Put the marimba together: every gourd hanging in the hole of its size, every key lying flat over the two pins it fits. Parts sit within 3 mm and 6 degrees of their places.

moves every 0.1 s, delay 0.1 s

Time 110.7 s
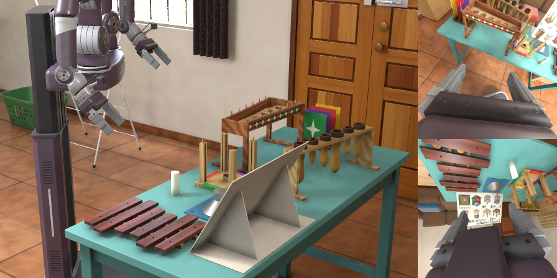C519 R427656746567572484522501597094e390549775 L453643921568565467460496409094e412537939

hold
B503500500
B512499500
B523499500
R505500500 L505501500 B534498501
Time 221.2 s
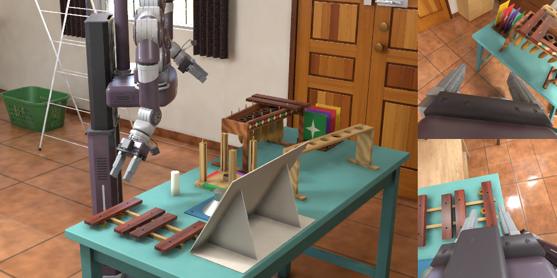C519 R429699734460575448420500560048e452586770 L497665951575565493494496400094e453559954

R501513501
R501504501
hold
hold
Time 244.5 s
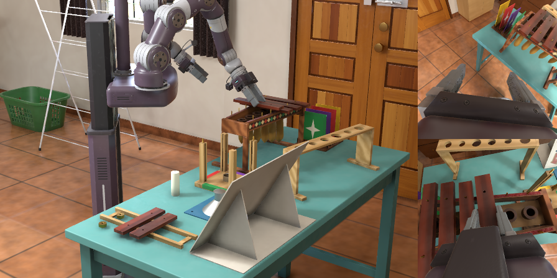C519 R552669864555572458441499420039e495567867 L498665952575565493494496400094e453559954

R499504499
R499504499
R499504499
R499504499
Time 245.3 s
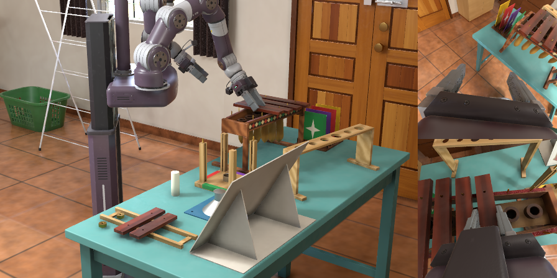C519 R552674864555572458440499420039e496570869 L498665952575565493494496400094e453559954

R499504499
hold
R499499499
hold
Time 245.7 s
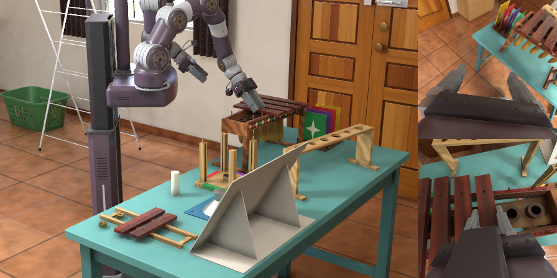C519 R552675864556572459440500420039e497571869 L498665952575565493494496400094e453559954

hold
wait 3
R500499499500500500510
R500499498500500500506
hold
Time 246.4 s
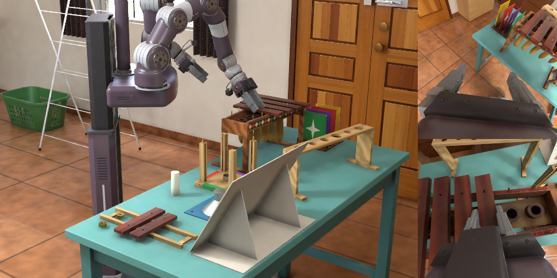C519 R552675864555572458441499420049e497571869 L498665952575565493494496400094e453559954

R499500499
R499498499
R499489499
R499479498
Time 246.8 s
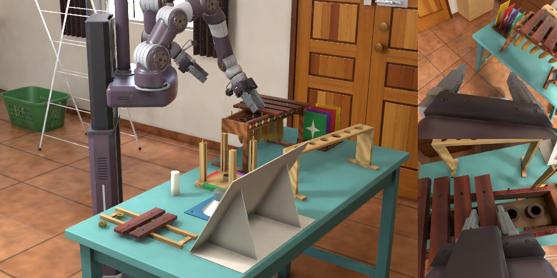C519 R552675864555572458441499420045e497571869 L498665952575565493494496400094e453559954

R495473492500502501500
R489472484500504501500
R481478471501509501500
R473487457501513501500
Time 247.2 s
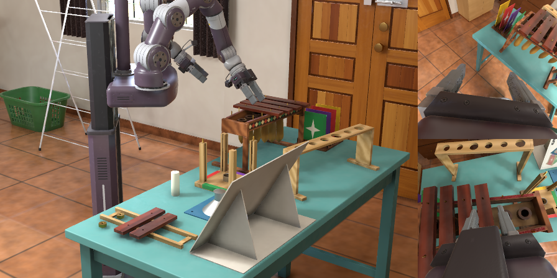C519 R550664861554573457439499421045e492563864 L498665952575565493494496400094e453559954

R468494451501515501500
R467498450501515501500
R467500450501515502500
R467500450501516502500
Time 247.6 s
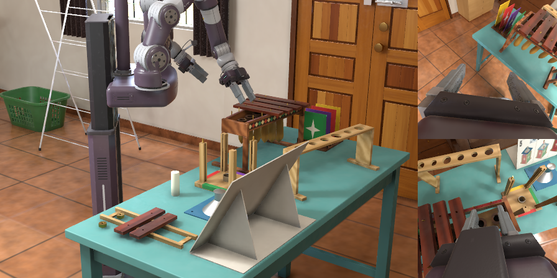C519 R538661842544574449424500435045e488556855 L498665952575565493494496400094e453559954

R466500450500516501500
R466500451500515501503
R467500451501515501500
R467500452501516501500
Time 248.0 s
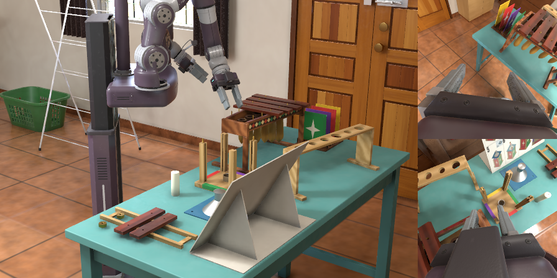C519 R524661821530576443412499453048e486552845 L498665951575565493494496400094e453559954

R466500452500516501500
R466500452500515500500
R466499452500515500500
R467499453500515500500
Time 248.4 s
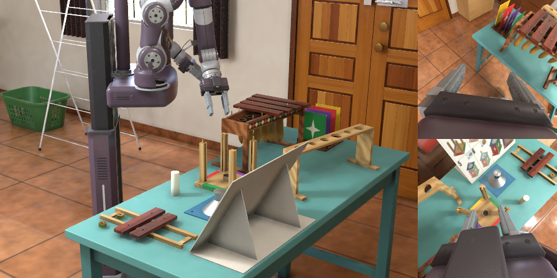C519 R510661799516577439403500474048e483550833 L498665951575565493494496400094e453559954

R467500453499516500500
R466500453499516501500
R467499454499515501500
R467499454499515500500
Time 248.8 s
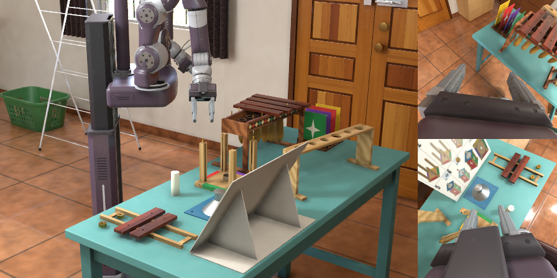C519 R496661779502578437400499496048e479550820 L497665951575565493494496400094e453559954

R467500453498515500500
R467500453498515500500
R467500454498515500500
R468500455498515501500
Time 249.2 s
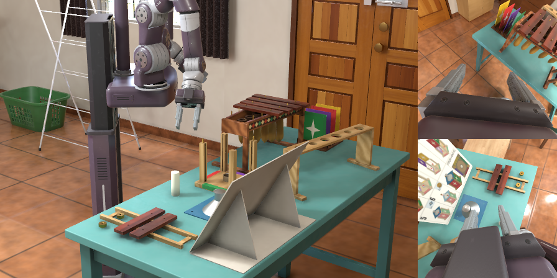C519 R482661758488577437402500518048e474551807 L497665951575565493494496400094e453559954

R468503454498515501500
R468507454498515501500
R469513456498515501500
R470520459498514501500
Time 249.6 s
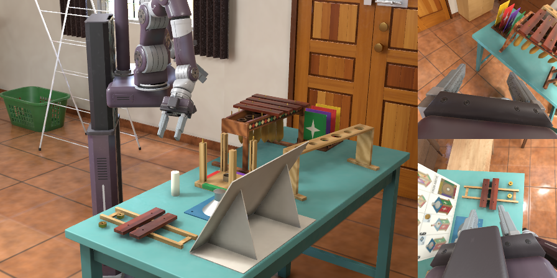C519 R468663738474576440408499539048e471555793 L497665951575565493494496400094e453559954

R474529464498512501500
R478537469498510501500
R484544477498507500500
R490549486499504500500
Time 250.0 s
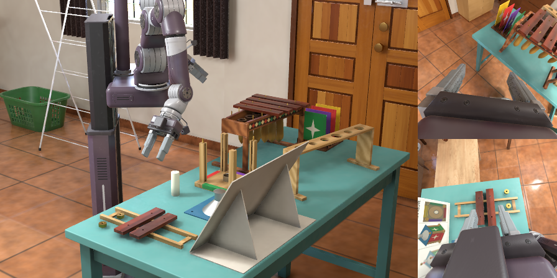C519 R456676721462575445417499556048e469568776 L497665951575565493494496400094e453559954

R494553494499502500500
R497553498499501500500
R499543501
R500530502
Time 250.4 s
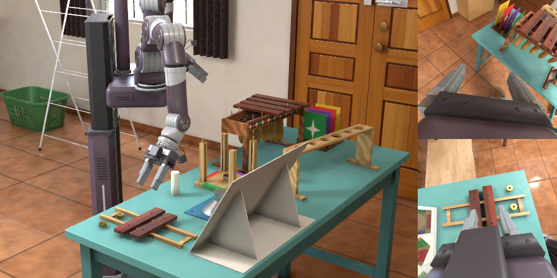C519 R453698717459574447420499560048e471589765 L497665951575565493494496400094e453559954

R500516502
hold
R500500501
R500500501
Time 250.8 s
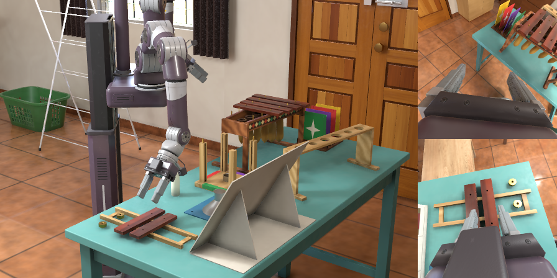C519 R453707717459574446420499560048e472597763 L497665951575565493494496400094e453559954

hold
hold
R497505497
R493512493
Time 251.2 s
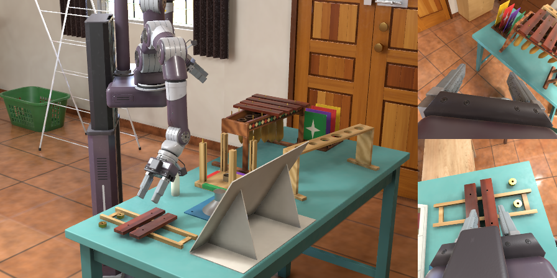C519 R453707717460574446420499560048e472597763 L497665951575565493494496400094e453559954

R489518490500501499500
R488522488
R490521490
R493518493
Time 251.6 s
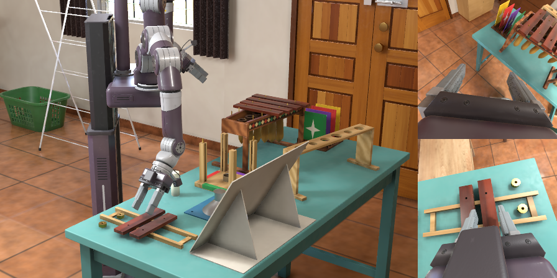C519 R448716712459574447420500561048e468605759 L497665951575565493494496400094e453559954

R496515495
R498513497
R499507499
hold
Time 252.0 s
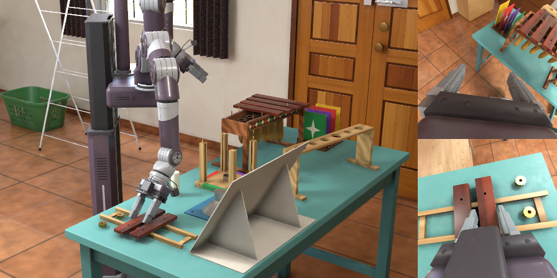C519 R446723709460574447420500560048e466613758 L497665951575565493494496400094e453559954

hold
R500499501500500500482
hold
hold
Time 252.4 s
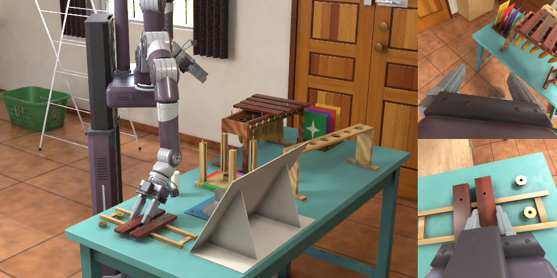C519 R446723709460574447420500560039e466613758 L497665951575565493494496400094e453559954

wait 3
R500489501
R500477501
R500463500
R500454500
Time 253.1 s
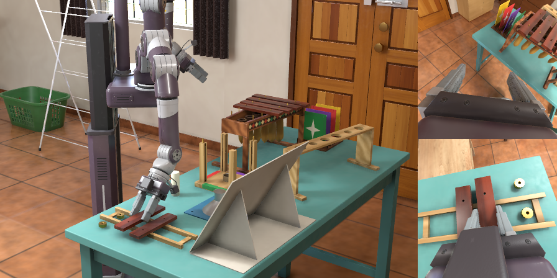C519 R446718709460575447420500560039e466609758 L497665951575565493495496400094e453559954

R500447500
R500445500
R502445503
R504445507
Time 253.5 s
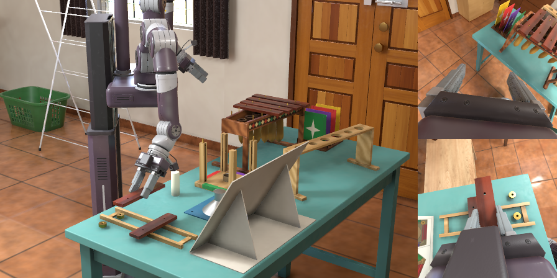C519 R447697709460575446420500560039e465589762 L497665951575565493495496400094e453559954

R509447513500499500500
R514452521501498500500
R519459529501497500500
R523468535501495500500
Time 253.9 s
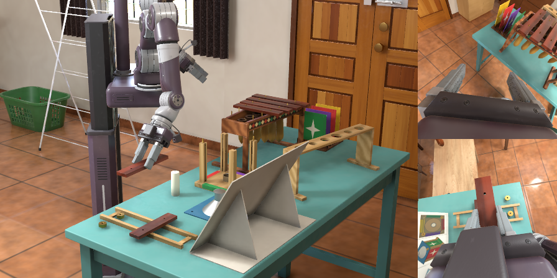C519 R451675715462575446419501558039e465568774 L497665951575565493495496400094e453559954

R526477540501494500500
R529484543502493500500
R530491544502491500500
R530495545502490499500
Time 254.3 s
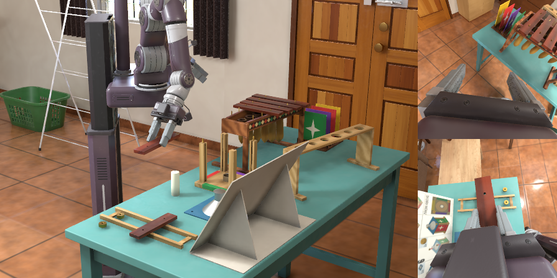C519 R462664732467576444414500551039e469556789 L497665951575565493495496400094e453559954

R530498545502489499500
R531500545502487500500
R531501546501486500500
R532501545501485499500
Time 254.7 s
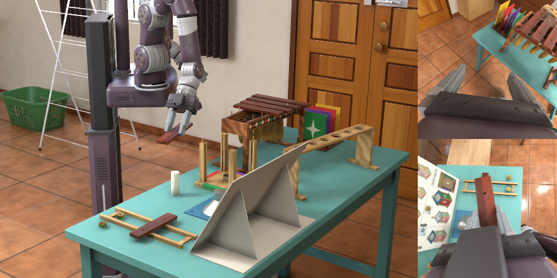C519 R475663752477577440406500535039e475552802 L497665951575565493495496400094e453559954

R532501544502483499500
R531500544502481500500
R530500543502481500500
R529501541502481500500
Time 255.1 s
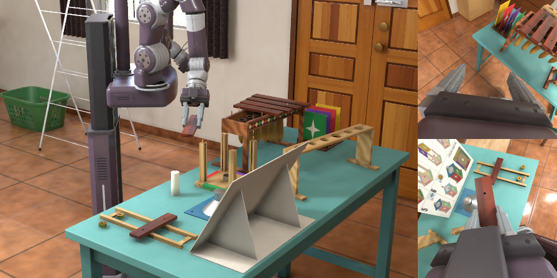C519 R489663772493577437401500511039e480551815 L498665951575565493495496400094e453559954

R529501539501481500500e502499527
R528501538501481500500e501500525
R528500539501481499500e501499524
R528500539501481499500e502500523
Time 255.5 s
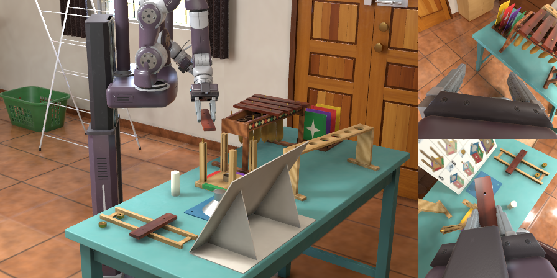C519 R502663790510578438401499483039e482551827 L498665951575565493495496400094e453559953

R529501540500481500500e502501522
R530501541500481500500
R531500543500481500500
R532500545500481499500
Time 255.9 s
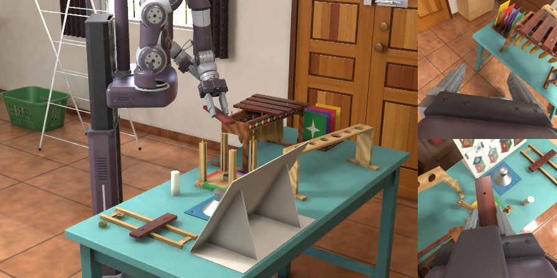C519 R514664807527577443410499457039e483552837 L498665951575565493495496400094e453559953

R532500547500482499500
R532499548500483499500
R532500547500485499500
R532500547500486499500
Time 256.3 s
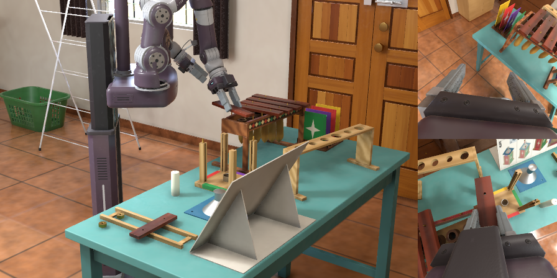C519 R527664828541577451424499435039e485553847 L498665951575565493495496400094e453559953

R532502548500487498500
R530505545500489498500
R522510533500492499500
R513512520500495499500
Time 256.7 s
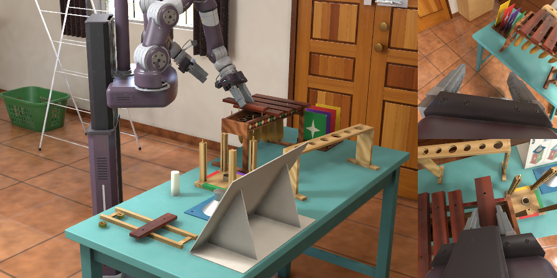C519 R541665848551575458437499423039e489558857 L498665952575565493495496400094e453559953

R505508509501497499500
R501503502
hold
hold
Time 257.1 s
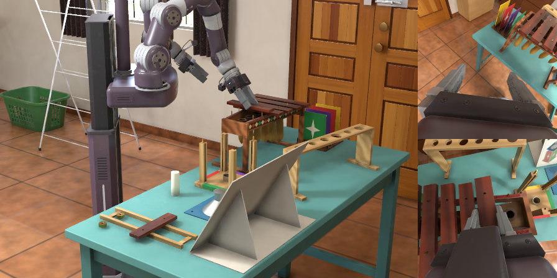C519 R544669853553575461441500419039e492562860 L498665952575565493495496400094e453559953

hold
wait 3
R499499498
hold
hold
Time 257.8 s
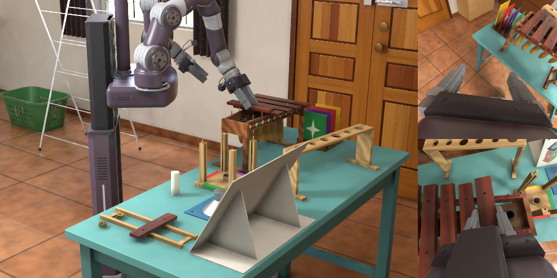C519 R544669853553575461441500419039e492562860 L498665952575565493494496400094e453559953

hold
R500500499499500500500
R500501498
R500502498499501500500
R499502498
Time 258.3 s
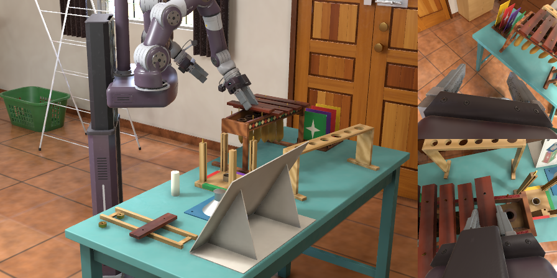C519 R544669853553575460441499420039e492562860 L498665952575565493494496400094e453559953

R499503499
R499504499
R499505499
R499505499
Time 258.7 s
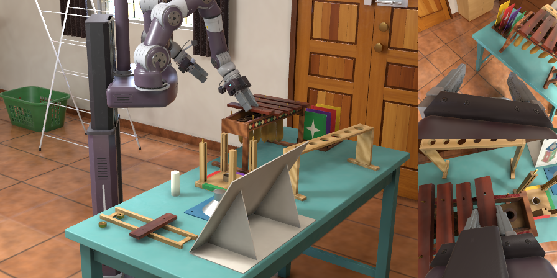C519 R544671852553575459440499420039e493564861 L498665952575565493494496400094e453559953

R499504499
R499504499
R499505499
R499505499
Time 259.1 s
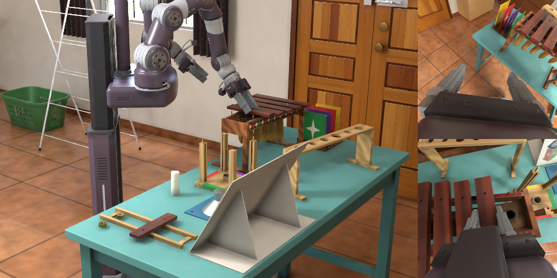C519 R544673852553575459440499420039e494565862 L498665952575565493494496400094e453559953

R499505499
R499504499
R499503499
R499499499
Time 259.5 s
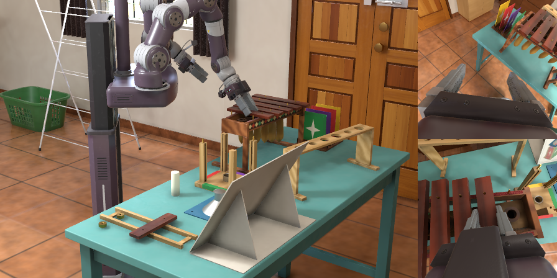C519 R544675853553575459440499420039e495567863 L498665952575565493494496400094e453559953

hold
hold
hold
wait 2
R500499499500500500510
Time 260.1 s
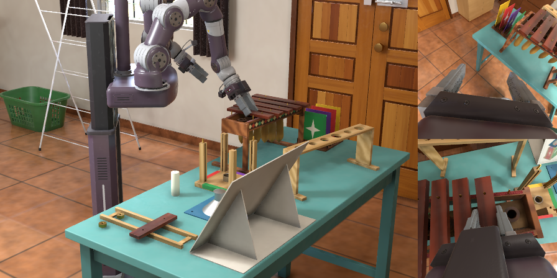C519 R544675853553575459440499420039e495567863 L498665952575565493494496400094e453559953

R500499499500500500506
hold
R499500499
R499497499
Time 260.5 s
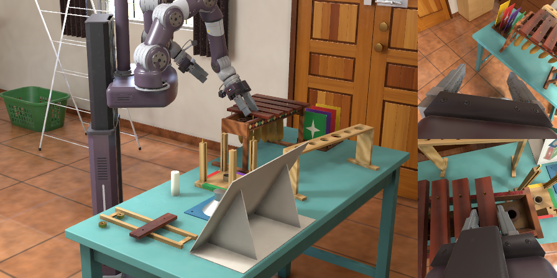C519 R544675852553575459440499420045e495567863 L498665952575565493494496400094e453559953

R499487499
R498478497
R496473492500502500500
R491473483500505500500
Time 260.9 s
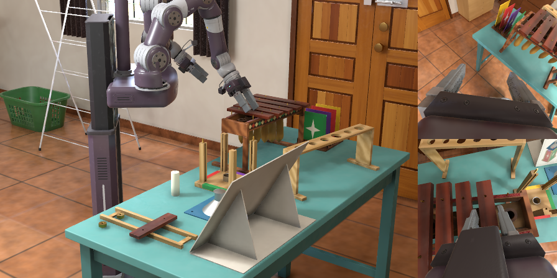C519 R544670852553575460440499420045e492563861 L498665952575565493494496400094e453559953

R483480468500509501500
R477488457501513501500
R475494452501515501500
R474498450500516501500
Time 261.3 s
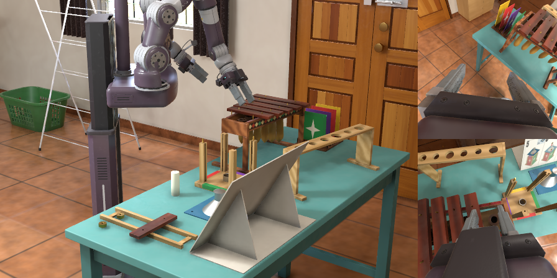C519 R538661840547576454431499428045e487555852 L498665952575565493494496400094e453559954

R473500450500516501500
R472500451500516501500
R472500451500516501500
R473500451500515500500
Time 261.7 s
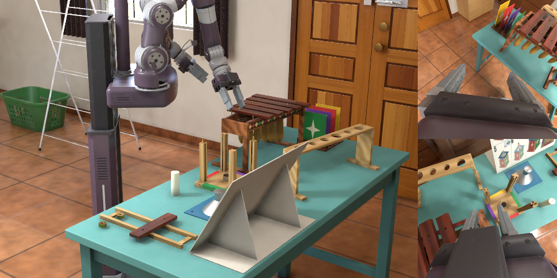C519 R526661819534577446416499445045e485552842 L498665951575565493494496400094e453559954

R472501451500515500500
R472501452500516500503
R472500452500516500500
R472499452499516500500
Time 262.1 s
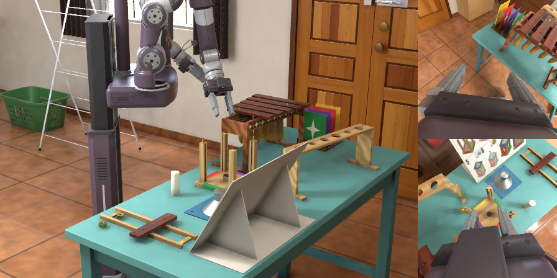C519 R515662798522578441406500465048e484551831 L498665951575565493494496400094e453559954

R473500452499515500500
R473500452499515500500
R473500453498516500500
R473500454498516501500
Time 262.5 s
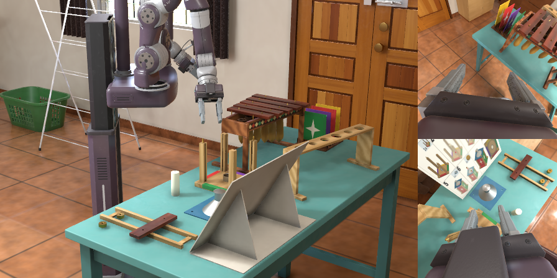C519 R503662776508578438401500487048e481551819 L498665951575565493494496400094e453559954

R473500454499515501500
R473500453498515500500
R473499453498516500500
R473499453498516500500
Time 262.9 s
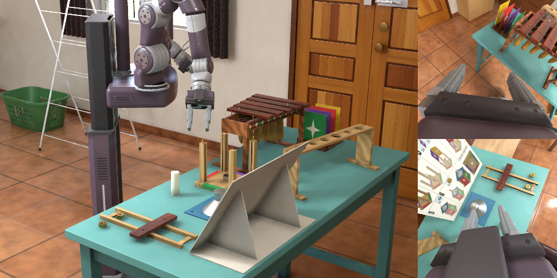C519 R492662756493577436401500510048e479552806 L498665951575565493494496400094e453559954

R473501453498515501500
R473503454498515501500
R473507454498515501500
R474512455497515501500
